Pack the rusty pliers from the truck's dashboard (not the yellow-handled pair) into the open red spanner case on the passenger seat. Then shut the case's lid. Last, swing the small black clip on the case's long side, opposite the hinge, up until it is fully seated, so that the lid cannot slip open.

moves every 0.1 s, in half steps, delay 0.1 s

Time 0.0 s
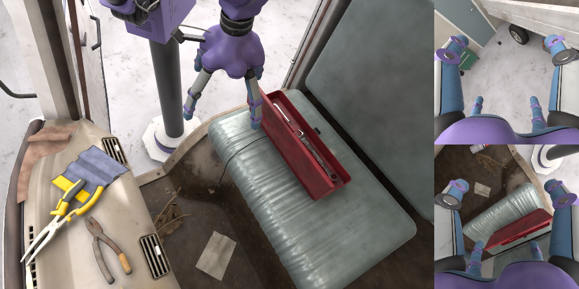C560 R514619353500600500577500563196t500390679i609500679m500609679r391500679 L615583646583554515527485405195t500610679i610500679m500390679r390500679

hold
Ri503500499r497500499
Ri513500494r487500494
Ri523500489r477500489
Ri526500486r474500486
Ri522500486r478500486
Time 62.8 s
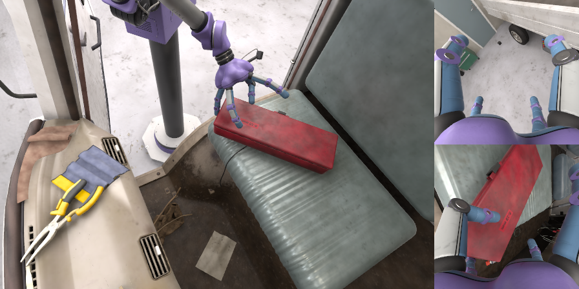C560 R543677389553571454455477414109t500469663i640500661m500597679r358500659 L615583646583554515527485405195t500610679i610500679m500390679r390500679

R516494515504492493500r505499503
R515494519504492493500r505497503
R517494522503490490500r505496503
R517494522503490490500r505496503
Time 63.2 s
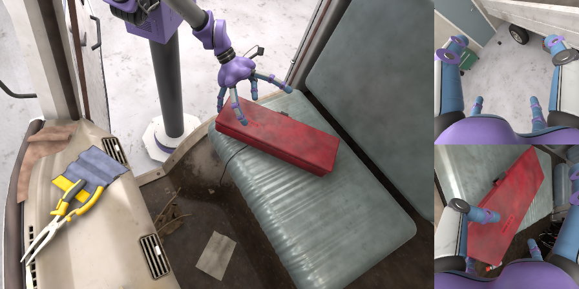C560 R546676393558570459460481411109t500469663i640500661m500597679r358500659 L615583646583554515527485405195t500610679i610500679m500390679r390500679

R517494522503488490500r505497503
R519494527501486490500r505499503
R521494529501484490500r505502503
R521494529500482492500r505505503
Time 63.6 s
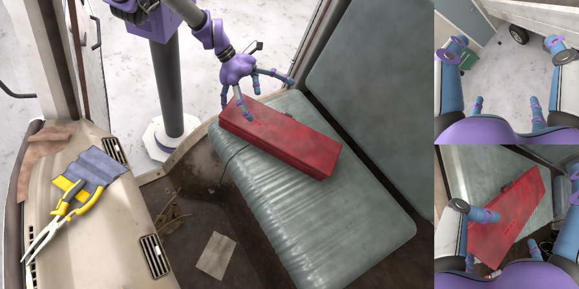C560 R549675398565568465467484407109t500469663i640500661m500597679r359497660 L615583646583554515527485405195t500610679i610500679m500390679r390500679

R521494529500480492500r505507503
R521494527501480490500r505506503
R521492529501480490500
R520492531498480491500r505500503
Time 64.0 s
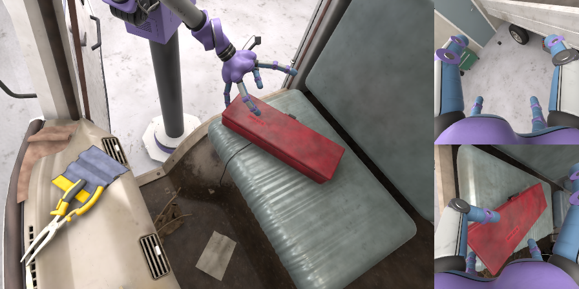C560 R553674405571565475479486403109t500469663i640500661m500597679r360504660 L615583646583554515527485405195t500610679i610500679m500390679r390500679

R521494529498482491500r505496503
R521494529499482489500r505492503
R521492529500482487500r504490502
R521492527502482486500r503492501
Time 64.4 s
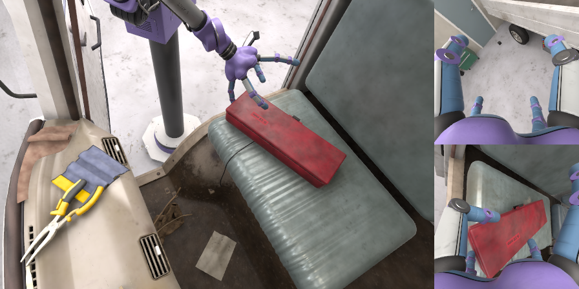C560 R557673412577562484490487401109t500469663i640500661m500597679r361498661 L615583646583554515527485405195t500610679i610500679m500390679r390500679

R523492528502482486500r501499501
R526490526503484484500r499507500
R527490523503486484500r496510499
R526490516503488482500r498510499
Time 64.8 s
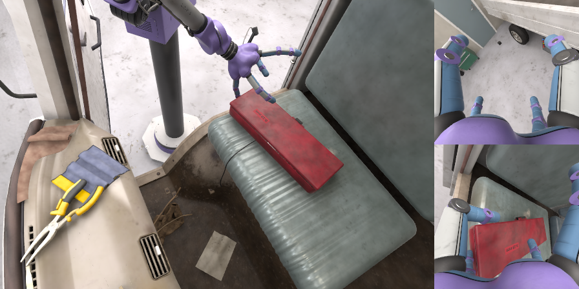C560 R560671417582557493499489401109t500469663i640500661m500597679r360493660 L615583646583554515527485405195t500610679i610500679m500390679r390500679

R525492514503490482500r501510501
R517494507502492486500r506510504
Rr506510504
Rr506509504
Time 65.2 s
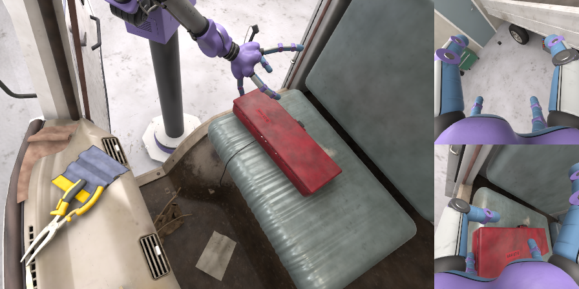C560 R564669421586551499503493400109t500469663i640500661m500597679r357501658 L615583646583554515527485405195t500610679i610500679m500390679r390500679

Rr506508504
Rr506505504
R507498496r506501504
Rr506497504
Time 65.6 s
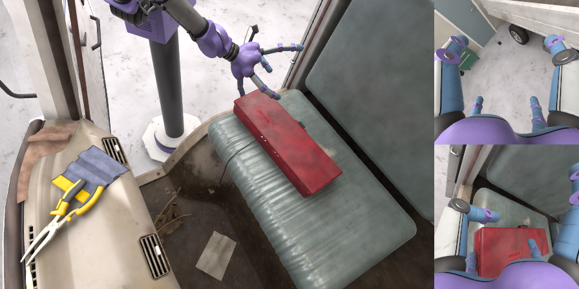C560 R564669421586550500503494400109t500469663i640500661m500597679r358503659 L615583646583554515527485405195t500610679i610500679m500390679r390500679

Rr506494504
Rr506494504
R504498499497498495500
R504498499r504501503
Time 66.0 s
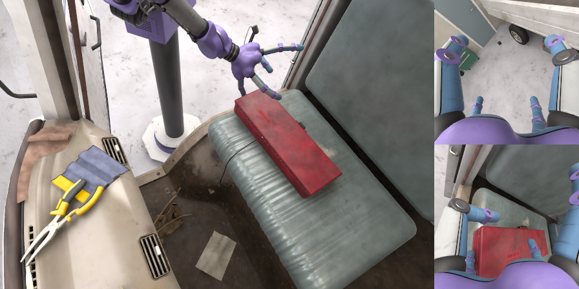C560 R564669421587550500504493400109t500469663i640500661m500597679r361497661 L615583646583554515527485405195t500610679i610500679m500390679r390500679

R506500493497500497500r502506502
R510500486495500496500r501510501
R513498483493498496500r500510500
R516498480492498493500r500510500
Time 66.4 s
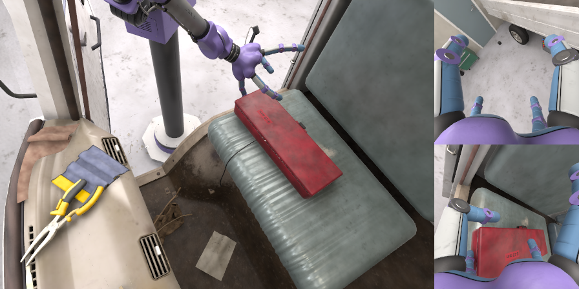C560 R565669420587549499503492400109t500469663i640500661m500597679r360496660 L615583646583554515527485405195t500610679i610500679m500390679r390500679

R516500480492498493500r501510500
R512498487491498495500r501509500
R499492504
R482482518495498496500r502507501
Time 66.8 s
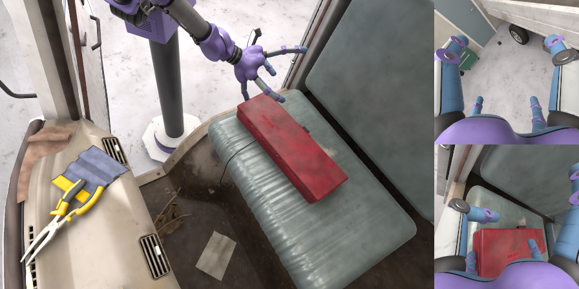C560 R567669417588548497502489401109t500469663i640500661m500597679r360503660 L615583646583554515527485405195t500610679i610500679m500390679r390500679

R476458516r502501501
R480436503496502501500r500494500
R497430476491506502500r499493500
R508440452484508504500
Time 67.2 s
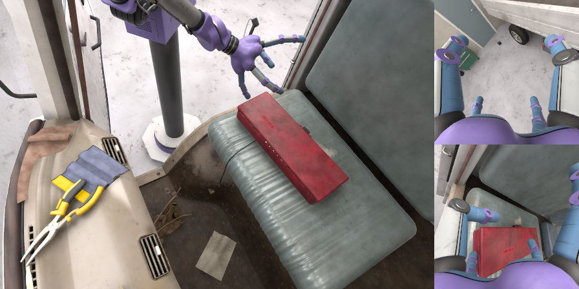C560 R563659418588548494501486401109t500469663i640500661m500597679r362504661 L615583645583554515527485405195t500610679i610500679m500390679r390500679

R522466425476510503500r499498499
R529494409472510504500
R533510401469512505500r500499500
R532516399469512505500
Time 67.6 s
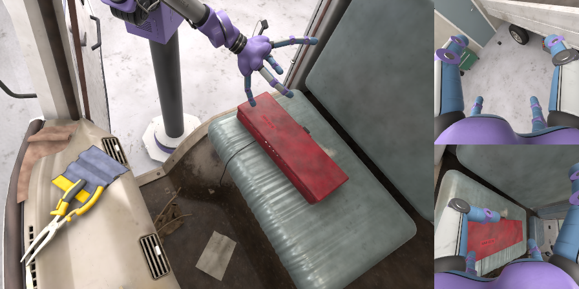C560 R568654402586548481496470405109t500469663i640500661m500597679r361501661 L615583646583554515527485405195t500610679i610500679m500390679r390500679

R530518398471512506500
R528524400472514509500
R525532403476514510500
R524540411479512508500
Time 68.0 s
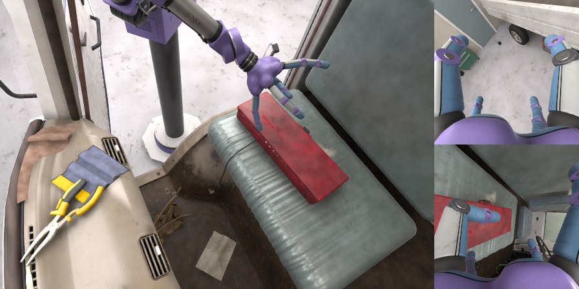C560 R574658380581546464490451414109t500469663i640500661m500597679r360500661 L615583646583554515527485405195t500610679i610500679m500390679r390500679

R522554432484508504500
R519568458
R516564482497500497500
R514552494499498496500
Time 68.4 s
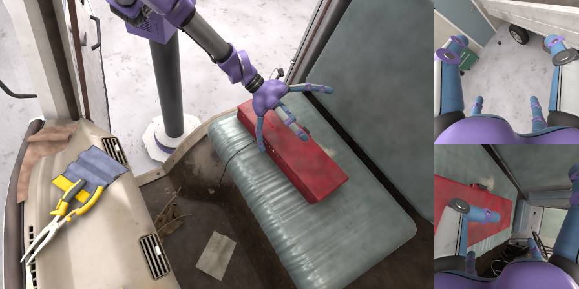C560 R579670367579545457488443418109t500469663i640500661m500597679r360500661 L615583646583554515527485405195t500610679i610500679m500390679r390500679

R511530499
R504510499501498498500
hold
hold
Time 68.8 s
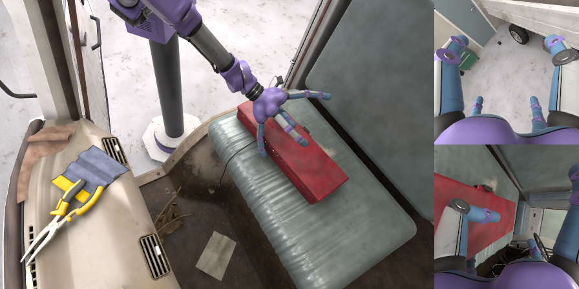C560 R581675367580543459488444418109t500469663i640500661m500597679r360500661 L615583646583554515527485405195t500610679i610500679m500390679r390500679

hold
R508498509501496498500
R514496515504492495500
R518494518504492495500
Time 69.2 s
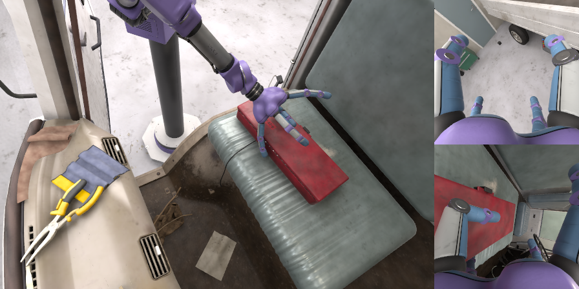C560 R582674368581543461489444418109t500469663i640500661m500597679r360500661 L615583646583554515527485405195t500610679i610500679m500390679r390500679

R516494515504490493500
R516494515504490493500
R518494516506490493500r503498502
R520492518507490492500r505497503
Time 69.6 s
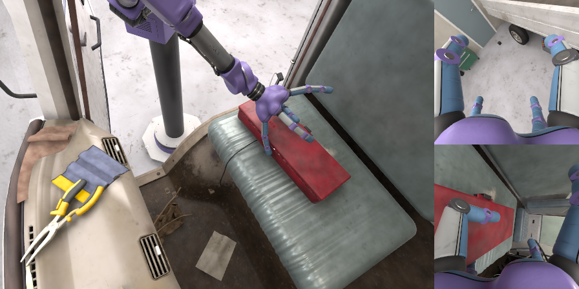C560 R585673371585540467493447416109t500469663i640500661m500597679r358502659 L615583645583554515527485405195t500610679i610500679m500390679r390500679

R518492518505490491500r505495503
R516494515505490491500r505493503
R514496515507490492500r506492503
R509498511r505492503
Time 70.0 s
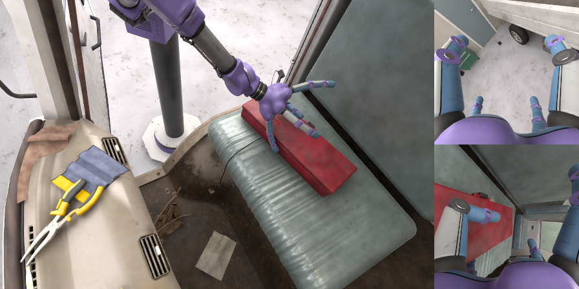C560 R588672374589538473496449414109t500469663i640500661m500597679r359501660 L615583646583554515527485405195t500610679i610500679m500390679r390500679

hold
Rr502496501
R499502502503500497500r501499501
Rr500501500
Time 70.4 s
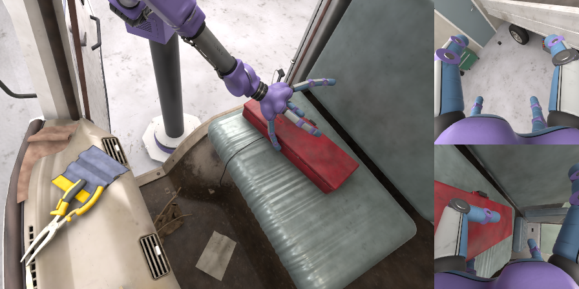C560 R589671376590537476498450414109t500469663i640500661m500597679r361497661 L615583646583554515527485405195t500610679i610500679m500390679r390500679

Rr499504499
R494502498502504501500r498505499
R481504494497510503500r498504499
R462504503494514507500r498501499
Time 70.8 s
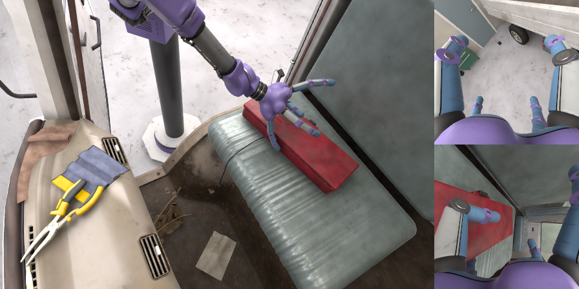C560 R588672376589537475496450414109t500469663i640500661m500597679r360502660 L615583646583554515527485405195t500610679i610500679m500390679r390500679

R445504525496514507500r500498500
R435502550498512506500r501497501
R432502567501508504500
R432502574501506502500
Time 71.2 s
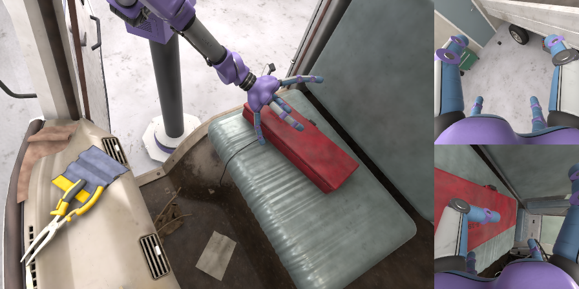C560 R576673382585540466491447415109t500469663i640500661m500597679r359501660 L615583646583554515527485405195t500610679i610500679m500390679r390500679

R433500572
R449498566503498497500
R475496557506492493500
R495496544508490494500
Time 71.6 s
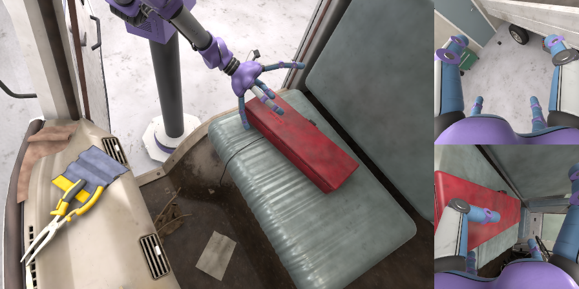C560 R564672397585540466490449415109t500469663i640500661m500597679r359500661 L615583646583554515527485405195t500610679i610500679m500390679r390500679

R506494535506488493500
R510494530506488493500
R509496528506488493500
R509496526506490493500r501499500
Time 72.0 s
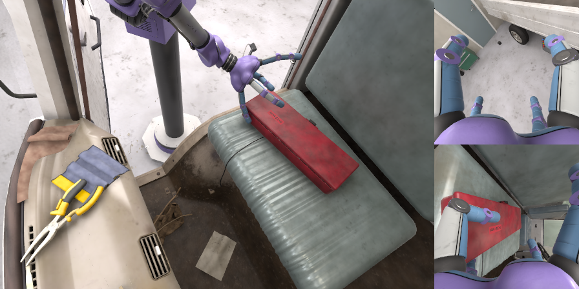C560 R565671404589538475495453412109t500469663i640500661m500597679r358501660 L615583646583554515527485405195t500610679i610500679m500390679r390500679

R507494525509490492500r504497503
R507494525509490492500r505494503
R508494523507492492500r505493503
R507496519506494493500
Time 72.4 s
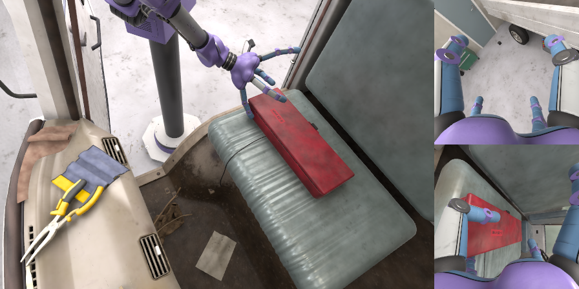C560 R566670409592536482499458409109t500469663i640500661m500597679r359499660 L615583646583554515527485405195t500610679i610500679m500390679r390500679

Rr505496503
Rr504500502
Rr502504501
Rr500508500
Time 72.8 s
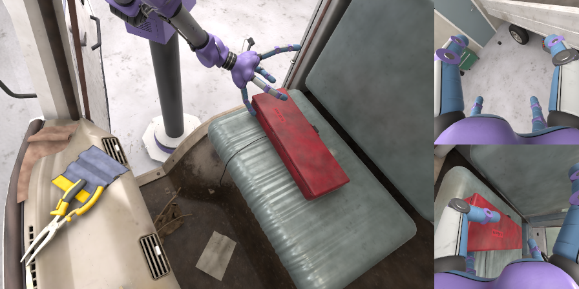C560 R567669411593534484500459409109t500469663i640500661m500597679r362496662 L615583646583554515527485405195t500610679i610500679m500390679r390500679

R501498498t500492506i503500500m500477500r492503496
R493496488499506502500t500448516m500489500r491501495
R484492476498514506500t500433515m500505500r497498499
R480472469504520507500t500435508i502500498m500526500r499499499
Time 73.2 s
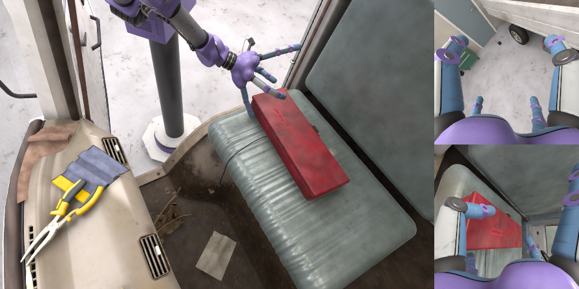C560 R566669410592535482498459409124t500440677i644500659m500583679r354501657 L615583646583554515527485405195t500610679i610500679m500390679r390500679

R482450468509524505500
R488424469517524499500t500488499m500513499
R493408473522522496500t500495499i504500496
R492404477527520493500
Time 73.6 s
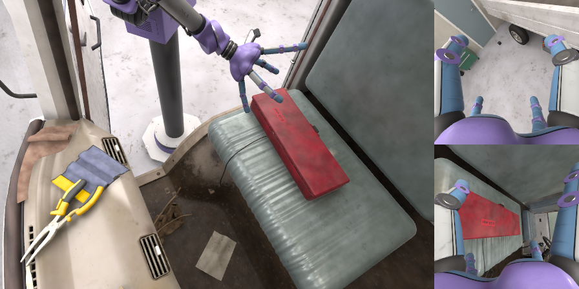C560 R563657403587539471483467407196t500392679i642500661m500609679r354500657 L615583646583554515527485405195t500610679i610500679m500390679r390500679

R492410483528518491500t500498500
R493418489528516490500t500501500i503500497
R493426489526514489500
R492442491521512492500
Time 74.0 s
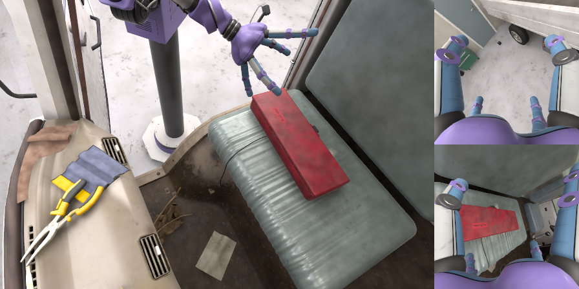C560 R561638399586540468470488405196t500390679i642500661m500609679r354500657 L615583646583554515527485405195t500610679i610500679m500390679r390500679

R493458494516508494500i503500497
R497478495
R499492496502502499500i503500497
Ri503500497
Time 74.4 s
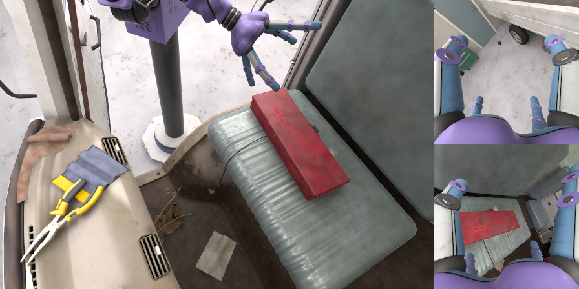C560 R560631398586540467465499406196t500390679i641500662m500609679r354500657 L615583646583554515527485405195t500610679i610500679m500390679r390500679

Ri503500497
Ri503500497
Ri506500494
hold
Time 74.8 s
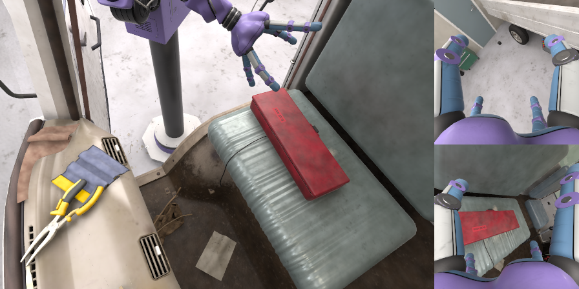C560 R560631398585540467464499407196t500390679i639500664m500609679r354500657 L615583646583554515527485405195t500610679i610500679m500390679r390500679

hold
hold
hold
hold
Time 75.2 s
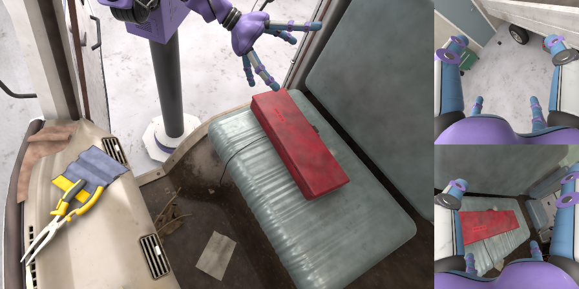C560 R560631398585540467464499407196t500390679i640500663m500609679r354500657 L615583646583554515527485405195t500610679i610500679m500390679r390500679

hold
hold
hold
hold
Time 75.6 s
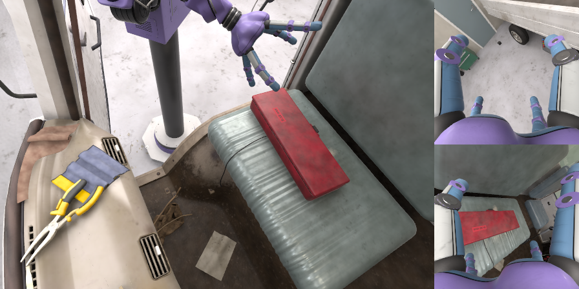C560 R560631398585540467464499407196t500390679i640500663m500609679r354500657 L615583646583554515527485405195t500610679i610500679m500390679r390500679

done
